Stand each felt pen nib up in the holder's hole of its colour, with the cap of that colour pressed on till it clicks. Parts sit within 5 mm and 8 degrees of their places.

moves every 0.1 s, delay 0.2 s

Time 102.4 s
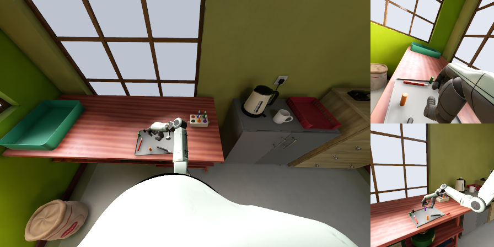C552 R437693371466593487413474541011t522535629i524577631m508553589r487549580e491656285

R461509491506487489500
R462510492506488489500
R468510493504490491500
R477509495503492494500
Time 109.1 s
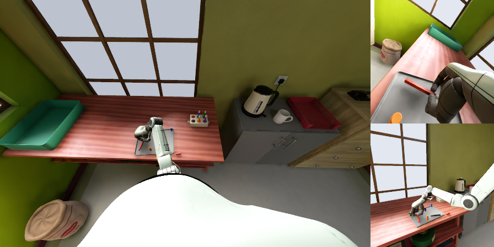C552 R419705373494600494404496528000t523541628i525567631m508554577r486551569e479652291

hold
hold
R500494500
R501488500501501499500
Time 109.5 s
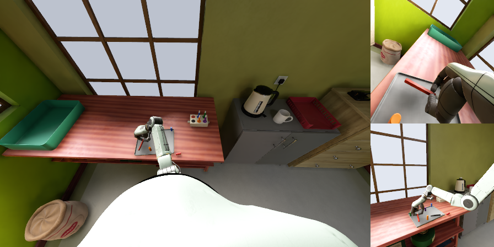C552 R419704373494600494404496528000t523541628i525567631m508554577r486551569e479652291

R504481502504503496500
R509476504507504494500
R519473511509506492500
R529474517511507489500
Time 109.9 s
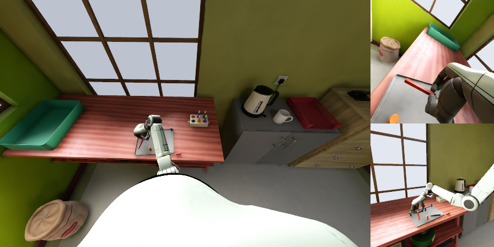C552 R422695375500600502405500533000t523541628i525567631m508554577r486551569e480653289

R534478520512508488500
R536481522513508488500
R538484523513508488500
R538486523513508488500
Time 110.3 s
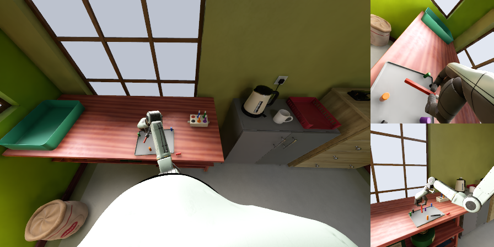C552 R436686383516597518410507543000t523541628i525567631m508554577r486551569e481654287

R538488523513508488500
R539489523513508488500
R539491524513508487500
R540492524513508487500
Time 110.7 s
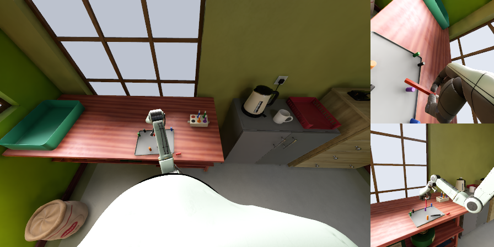C552 R454680394535588532418513556000t523541628i525567631m508554577r486551569e483655285

R540493524513508488500
R540494525514508488500
R540496525514508488500
R540497525513508488500
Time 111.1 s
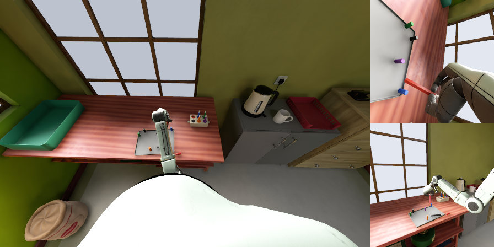C552 R473676405555572542428514568000t523541628i525567631m508554577r486551569e485656285

R540498525513508487500
R541499525514508487500
R541500525514508488500
R540502525513508488500
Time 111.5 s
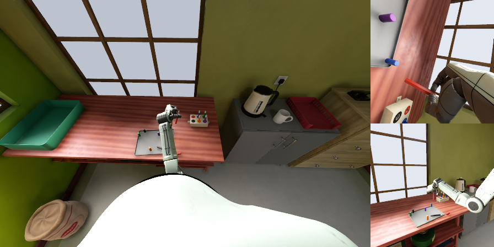C552 R494673417574549546442511581000t523541628i525567631m508554577r486551569e486656285

R537504523512507489500
R534506520511506490500
R531506518510506491500
R526507515508505492500
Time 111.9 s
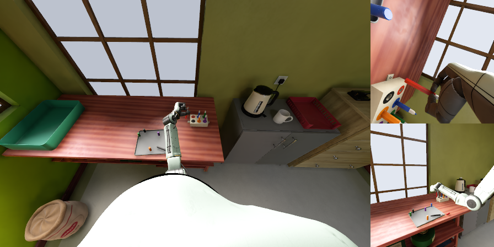C552 R509674426584531544452506588000t523541628i525567631m508554577r486551569e488654290

R520508511506503494500
R513507507504502496500
R507505504503501497500
R503502502
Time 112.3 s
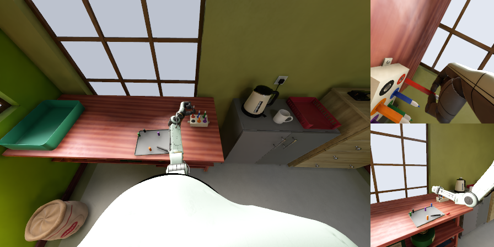C552 R518676431589519541458501591000t523541628i525567631m508554577r486551569e489651295

hold
hold
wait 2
R500503500498500501500
R499505500497500502500
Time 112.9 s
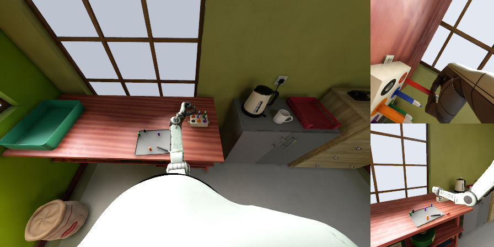C552 R519676431589517542458500591000t523541628i525567631m508554577r486551569e490651295

R499505501
R500504501499500501500
R501502502
R502501502
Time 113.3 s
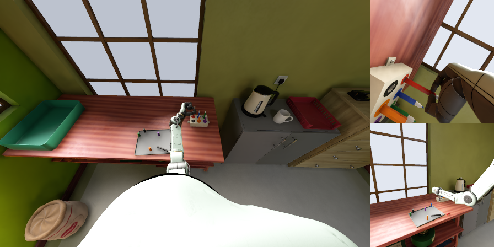C552 R519678431589520541458502591000t523541628i525567631m508554577r486551569e490650296

R501501502501500499500
R500501502
R500501500502500499500
R499501499503500499500
